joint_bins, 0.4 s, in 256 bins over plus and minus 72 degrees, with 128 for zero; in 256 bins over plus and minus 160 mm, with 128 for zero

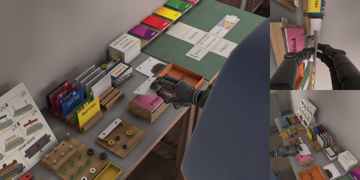R joints 24 52 -87 126 55 -32 28, 632 -140 931, 92 29 -25, 24 7 97, 0, tips 0 -10 176, 15 11 177, -15 11 178. Torso joints 844. Base. Camera -295 657 2028, 59 -44 -67, -59 -81 0

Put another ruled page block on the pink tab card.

128 128 128 127 128 128 128 0 128 127 129 128 128 128 128 128 128 128 128 128 128
